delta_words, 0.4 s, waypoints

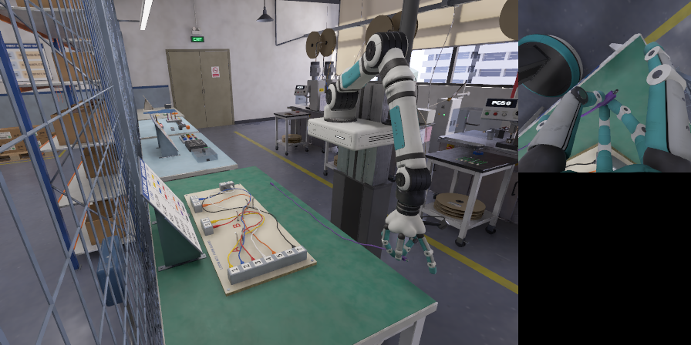R 416 549 692, 0 100 -1, -94 0 -34, 10, tips 0 -12 146, 89 -29 145, 8 11 146, -8 11 146, -99 -32 140. Base. Camera 1443, -1 36 93, 100 4 0

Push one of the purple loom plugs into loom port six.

R left 40 up 80 away 30 tipaway 0 close 10t500510494i500500500m495492495r505492495l500500501 B500500500
